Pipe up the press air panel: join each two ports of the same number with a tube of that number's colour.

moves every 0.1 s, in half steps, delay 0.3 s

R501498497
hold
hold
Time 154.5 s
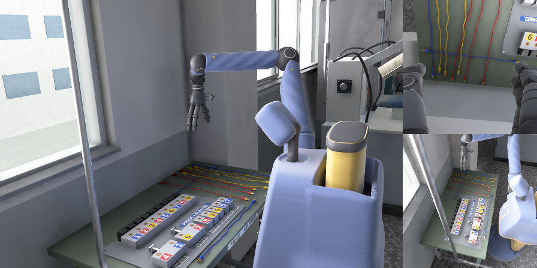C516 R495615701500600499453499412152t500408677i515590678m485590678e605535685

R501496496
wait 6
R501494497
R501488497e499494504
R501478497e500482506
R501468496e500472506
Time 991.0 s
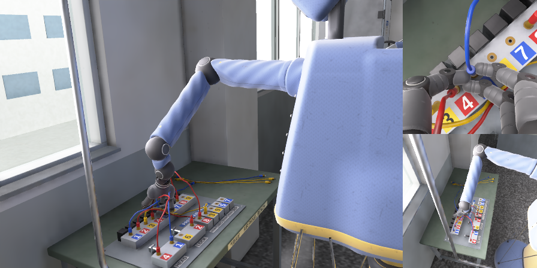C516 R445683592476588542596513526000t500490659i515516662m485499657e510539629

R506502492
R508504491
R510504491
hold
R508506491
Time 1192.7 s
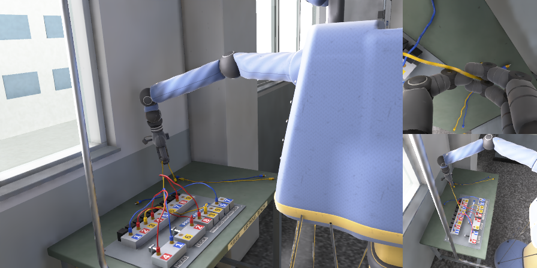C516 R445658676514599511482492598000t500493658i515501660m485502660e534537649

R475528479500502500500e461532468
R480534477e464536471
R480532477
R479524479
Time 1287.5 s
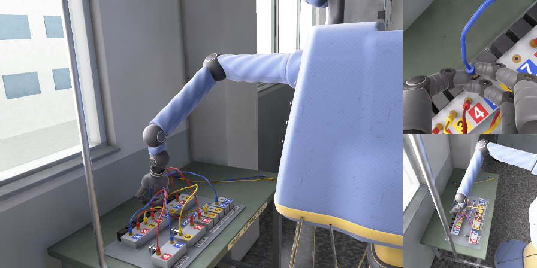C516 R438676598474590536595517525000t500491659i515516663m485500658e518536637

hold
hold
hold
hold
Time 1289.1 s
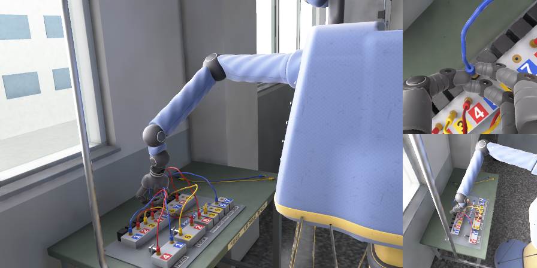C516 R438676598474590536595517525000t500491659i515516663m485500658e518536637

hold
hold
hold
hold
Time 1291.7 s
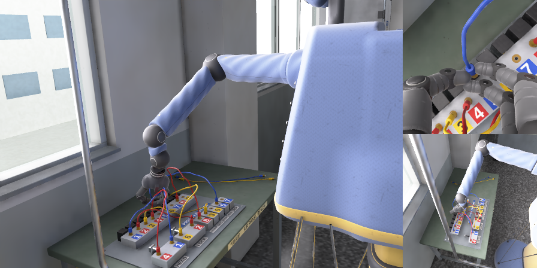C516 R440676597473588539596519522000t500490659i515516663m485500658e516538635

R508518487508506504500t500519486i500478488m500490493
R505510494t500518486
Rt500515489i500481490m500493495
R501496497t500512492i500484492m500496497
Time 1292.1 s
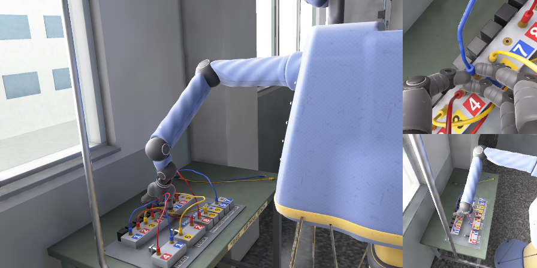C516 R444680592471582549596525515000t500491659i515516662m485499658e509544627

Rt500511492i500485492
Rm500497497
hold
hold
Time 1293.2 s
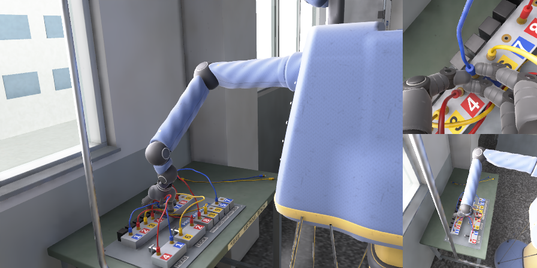C516 R445681592471582549596525514000t500491659i515516662m485500658e508544627

hold
hold
hold
hold
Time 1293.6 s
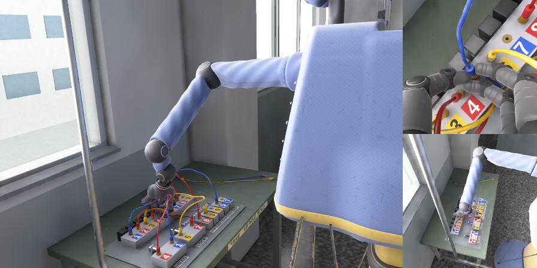C516 R444682593473584546596523513000t500491659i515516662m485500658e511544629

R501500497
hold
R502500499
R501500497
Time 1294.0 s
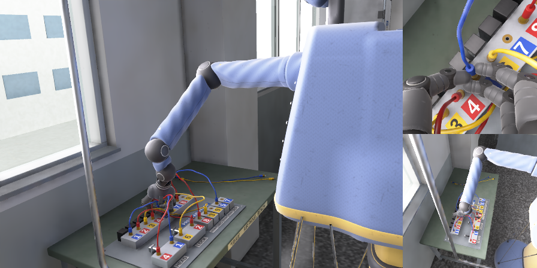C516 R444682593473584546596523513000t500491659i515516662m485500658e511544629

R501500497
R499500496
R499502498
R501502497t500513491i500483491m500494496
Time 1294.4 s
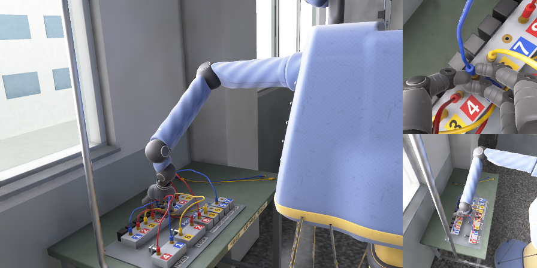C516 R444683593473584546596523513000t500491659i515516662m485500658e511544630

Rt500515489i500481490m500493495
Rt500518488i500479489m500491494
Rt500519486i500477488m500489493
Rt500521484i500476486m500488492
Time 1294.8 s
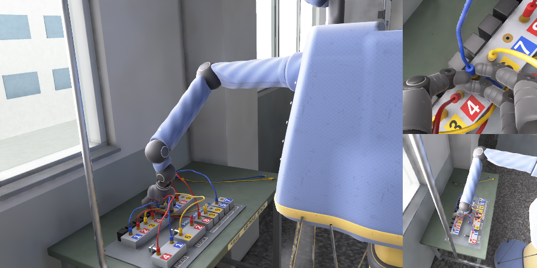C516 R444683593473584546596523513000t500491659i515515662m485500658e511545629

Rt500522483i500475486m500488491
R503500497m500488491
R503500495
R505500494
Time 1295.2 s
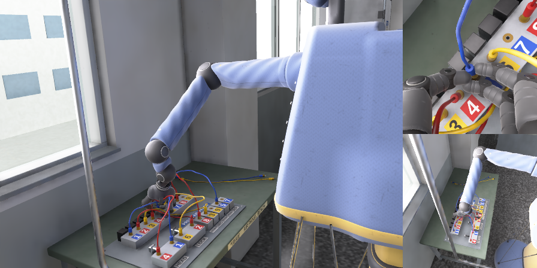C516 R444683593473585546596523513000t500491659i515515662m485498657e511545629

R505500494
R504500492
R506500492
hold
hold
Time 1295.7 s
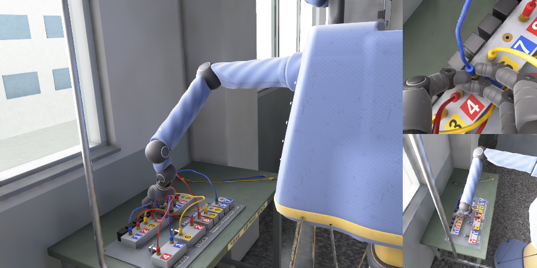C516 R444683593473584546596523513000t500491659i515515662m485498657e511545629

hold
hold
hold
hold
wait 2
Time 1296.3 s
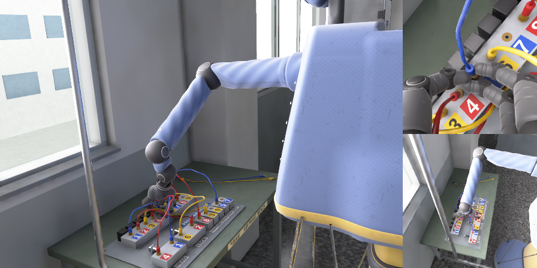C516 R445683592473584546596524513000t500491659i515515662m485498657e511545629

hold
R503500497
R501494497
R499482498499498498500
R494470500497496499500t500521484i500476486m500489492
R476472505491484499500t500518487i500479489m500492494e530474530
R459480509486470496500t500515489i500481490m500494495
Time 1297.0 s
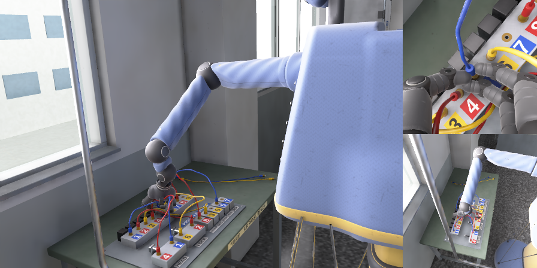C516 R445681593473585546596523514000t500491659i515515662m485498657e511544630

R450482514483462493500t500512492i500484492m500497497
R447482517481462493500t500514490i500482491m500495496
R446494521481462491500t500516488i500480489m500493494
R446500527482464491500t500518486i500478488m500491493e534496527
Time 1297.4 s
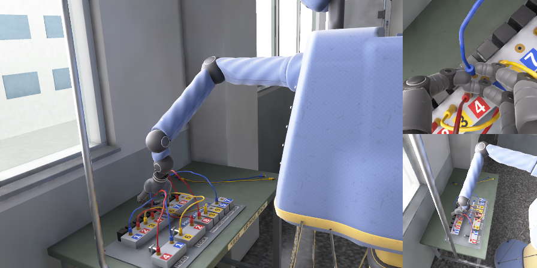C516 R437677595469589533593521530000t500491659i515515662m485499658e519538638

R456502526486472494500t500520485i500477487m500489492e520500517
R469504522491482497500t500522483i500475486m500488491
R486506510493490498500
Rt500519485i500477487m500490492
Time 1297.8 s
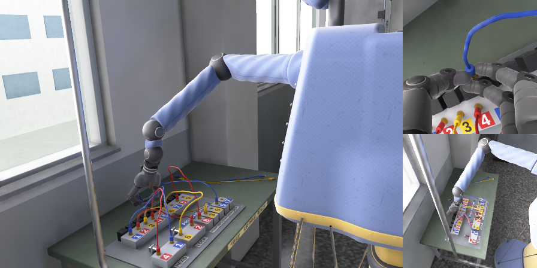C516 R425677600470594514584520550000t500491659i515515662m485499657e526536643

R501496497t500516488i500480489m500493494
Rt500513491i500483492m500495497
Rt500511493i500485493m500497498
hold
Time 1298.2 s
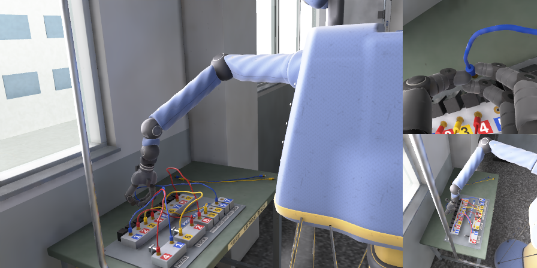C516 R424678601470595510582520553000t500491659i515515662m485498657e527537644

hold
R517510488
R534520481t500510493i500486493m500498498
R530518482t500508495i500487494m500499499
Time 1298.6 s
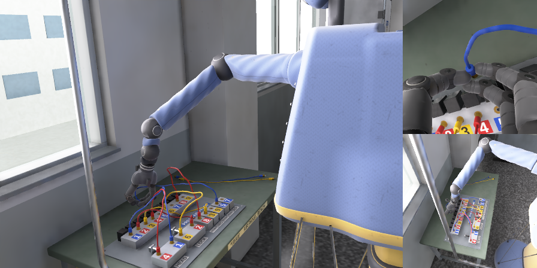C516 R424678601470595510582520553000t500491659i515516662m485499658e527537644

R516508491i500488494
R510502493t500507495m500500499
R506498494i500489495
R506498494t500507496
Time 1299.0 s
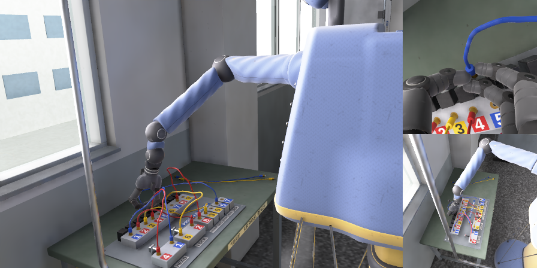C516 R429682599470595510582521553000t500490659i515515663m485500658e528539645

R508498493
R508498493t500506496
R508496493t500508495i500488494
R510494493t500509494i500487494m500498499
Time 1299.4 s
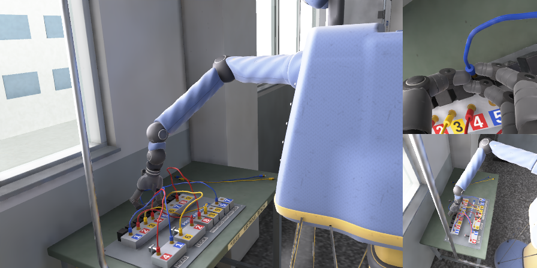C516 R430682598470595510582521553000t500490660i515516663m485500658e529539646

R510494491t500510493i500486493
R510494491t500511492i500485492m500497498
R508496491t500512491i500484491m500496497
R506496494t500513491
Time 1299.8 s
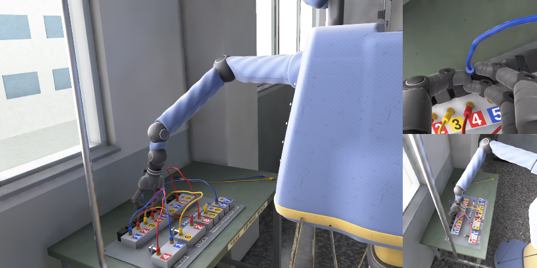C516 R432682597470595510582521553000t500489660i515516663m485500658e530539646

hold
hold
hold
R503498495
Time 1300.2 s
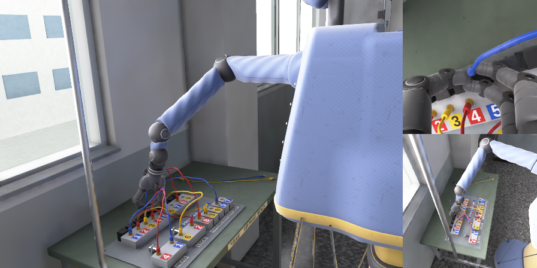C516 R432681597470595510582521553000t500489660i515517663m485500658e530539646

hold
hold
hold
hold
hold
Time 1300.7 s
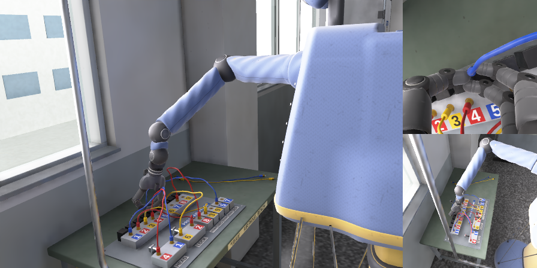C516 R433681596470595510582521553000t500489660i515517663m485500658e530539646

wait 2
Rt500518487i500478487m500492494
Rt500523482i500474484m500487491
Rt500524481i500473483m500487490
hold
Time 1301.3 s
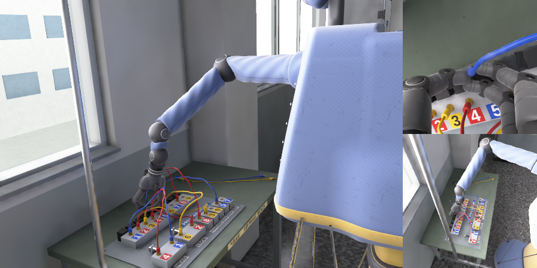C516 R433681596470595510582521553000t500489660i515517663m485500658e530539646

hold
Rt500523482
hold
R503494495
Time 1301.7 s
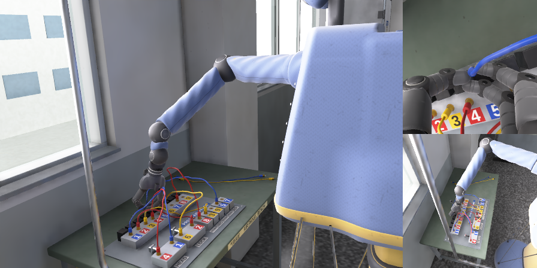C516 R433681596470595510582521553000t500490660i515517664m485498658e530539646

R503490495
R503484497
R505480496502504499500
R510482497506514500500
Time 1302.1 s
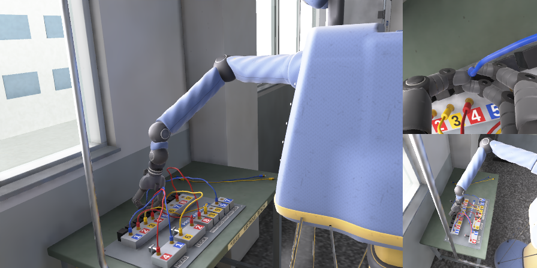C516 R433681596470595510582520553000t500490660i515517664m485498658e530538646

R513486500511526501500t500520485i500475484m500491492
R515486502512534498500t500517488i500478487m500493494
R516486503514536498500
R514486504512532498500t500519486i500476485m500492493
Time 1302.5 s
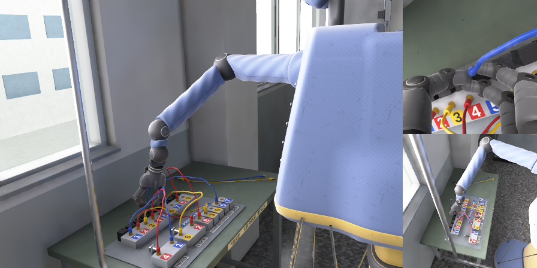C516 R434678597471594515586519547000t500490660i515517664m485498658e528537645

R511490503510524497500t500521484i500474484m500490492
R506492500506512498500t500523482i500472482m500488490e477494480
R501496497504504499500
Rt500520485i500475484m500491492
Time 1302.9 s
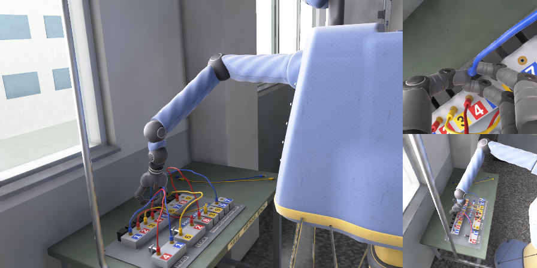C516 R438676598477593529595516526000t500490660i515517664m485498658e521537640

Rt500517488i500478486m500493494
Rt500514491i500480489m500496496
Rt500512492i500482490m500498497
hold
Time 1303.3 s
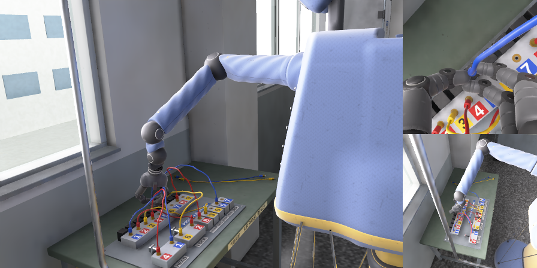C516 R438675599478592531596515523000t500490660i515517664m485498658e520535638

hold
hold
R514500485497502497500
R527506473495504491500
R533510465492506488500i500483491
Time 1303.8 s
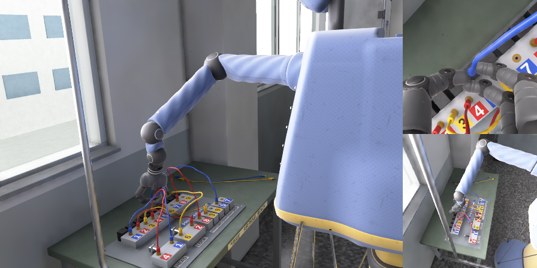C516 R438675599479592532596514523000t500490660i515517664m485499658e519535638

R532512463492506488500
R521516475
R509518489499500496500
R503510497499500498500
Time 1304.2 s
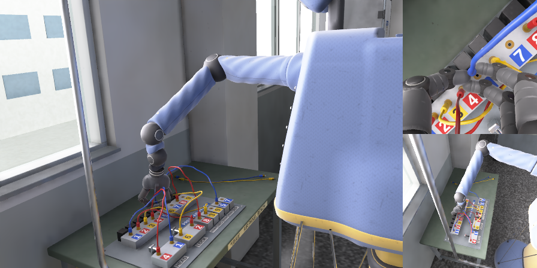C516 R445678592487595527598508519000t500490660i515517664m485499658e518538637

hold
hold
hold
hold
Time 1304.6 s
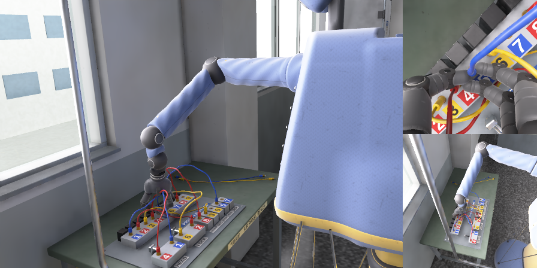C516 R446681591488596527598507519000t500490660i515517664m485499658e518540636

hold
hold
hold
hold
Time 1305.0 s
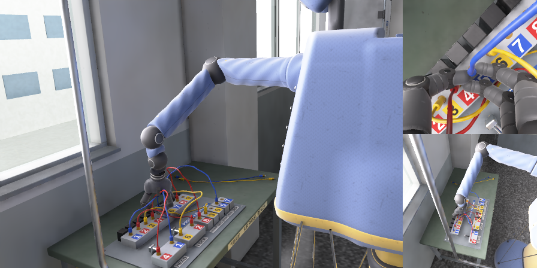C516 R446681591488596526598507519000t500490660i515517664m485499658e518540636

R502498499
R503500501
R502502499
hold
R499500498
R499502498
R501502496
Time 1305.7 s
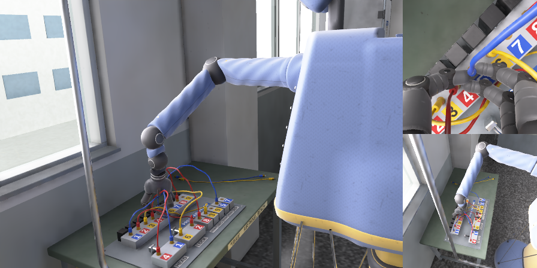C516 R446681591488596526598507519000t500490660i515517664m485499658e518540636

Rt500513491i500482491m500496497
R501502497t500515489i500480489m500494495
R502502499t500518488i500478488m500492495
R501502497t500520486i500477486m500491493
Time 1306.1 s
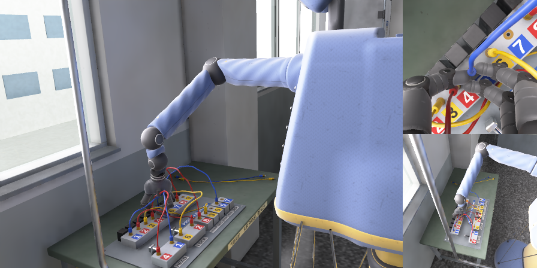C516 R446682591488596527598507519000t500490660i515517664m485499658e518541636

R501504496t500521484i500475485m500489492
R501504497t500523482i500473483m500488490
hold
Rm500488491
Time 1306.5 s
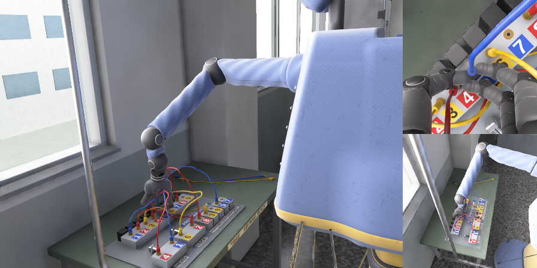C516 R446682591488596527598507519000t500490659i515517663m485499658e518541636

R501506497
hold
hold
hold
hold
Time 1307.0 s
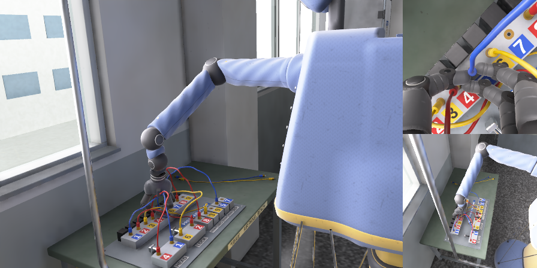C516 R446682591488596527598507519000t500490659i515517663m485498657e517541636

hold
Rt500524481i500471483m500488490
R503504495i500471482
R505506494t500525480m500487489
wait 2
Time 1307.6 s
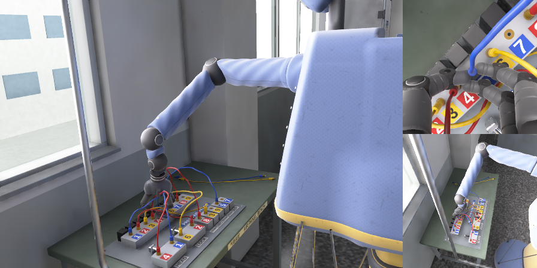C516 R446682591488596527598507519000t500490659i515517663m485498657e517541636

R503508495
hold
R505508496
R505508496
hold
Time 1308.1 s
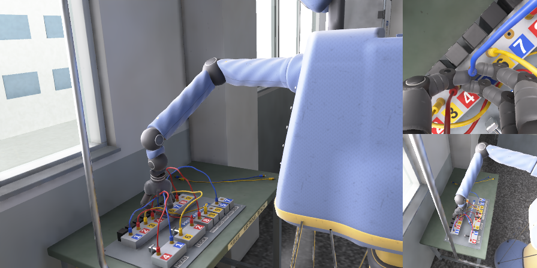C516 R445682591488596527598507519000t500490659i515517663m485498657e517541636

hold
R505510496t500526479i500470481m500486489
hold
R505510494i500469481
R505510494
R505512494
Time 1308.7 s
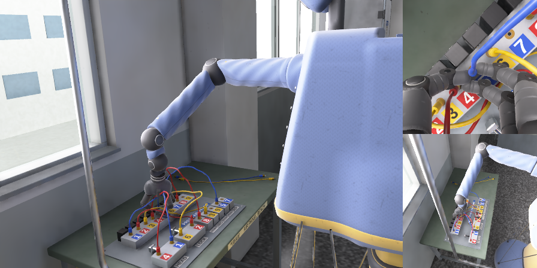C516 R446683591488596527598507519000t500490659i515517663m485497657e517541636

R505512496
R507514496
hold
hold
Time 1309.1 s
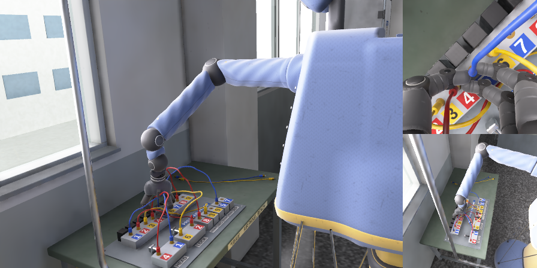C516 R446683591488596527598507519000t500490659i515517663m485497657e517542636

hold
hold
R503512495
hold
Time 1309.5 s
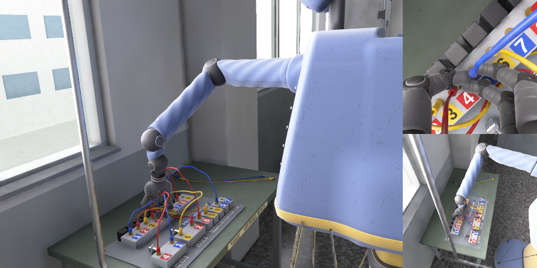C516 R446683591488596527598507519000t500490659i515518663m485497657e517542636

R503514497
hold
R503516497
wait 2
R503518497
hold
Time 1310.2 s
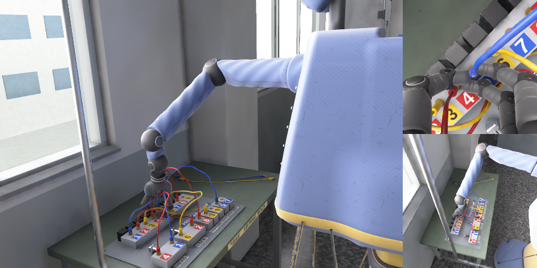C516 R446683591488596527598507519000t500490659i515518663m485497657e517542636

hold
hold
hold
R503506495t500524482i500472483m500488491
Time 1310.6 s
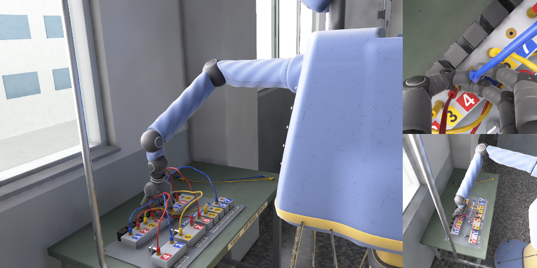C516 R445684592488596527598507519000t500491658i515516663m485497656e517543636

R501502497t500522485i500474485m500490493
Rt500520487i500476487m500492494
Rt500518488i500477488m500493495
Rt500517489i500478488m500494495
Ri500479488
